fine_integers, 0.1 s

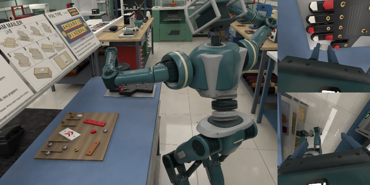R 312 -310 321, 0 0 -100, 0 -100 0, 110. L 510 364 77, -1 1 -100, -79 -62 0, 25. Base. Camera -787 800 646, 82 -38 -43, -44 -90 -5
31212,-31020,32130,-31399,11,-6,11000,50960,36445,7680,-28206,13701,234,2485,0,0,0

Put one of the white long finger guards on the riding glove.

31201,-31022,32133,-31393,10,-3,11000,54026,32983,7613,-28990,11959,121,1532,0,8,-1
